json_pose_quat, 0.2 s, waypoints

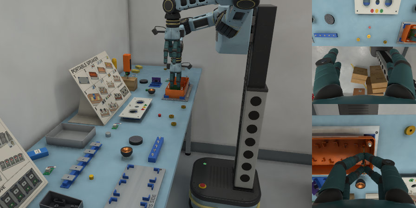R 335 54 83, 1 1 -100, 0 100 1, 0, tips 19 -5 130, 19 6 130, -19 6 130, -19 -5 130. L 305 361 313, 0 0 -100, 0 -100 0, 112, tips 19 66 131, 19 -66 131, -19 -66 131, -19 66 131. Base. Camera 107 1561 597, 20 -90 -39, -98 -22 -1
{"right": {"position": [0.335, 0.054, 0.083], "rotation": [0.005, 0.000, 1.000, 0.004], "gripper": 0.000, "thumb": [0.019, -0.005, 0.130], "index": [0.019, 0.006, 0.130], "middle": [-0.019, 0.006, 0.130], "ring": [-0.019, -0.005, 0.130]}, "left": {"position": [0.305, 0.361, 0.313], "rotation": [0.001, 1.000, 0.000, -0.001], "gripper": 0.112, "thumb": [0.019, 0.066, 0.131], "index": [0.019, -0.066, 0.131], "middle": [-0.019, -0.066, 0.131], "ring": [-0.019, 0.066, 0.131]}, "base": [0.000, 0.000, 0.000]}

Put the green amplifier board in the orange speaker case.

{"right": {"position": [0.335, 0.054, 0.078], "thumb": [0.019, 0.022, 0.111], "index": [0.019, -0.033, 0.095], "middle": [-0.019, -0.034, 0.094], "ring": [-0.019, 0.033, 0.096]}, "left": {"rotation": [0.000, 1.000, 0.000, 0.000]}}
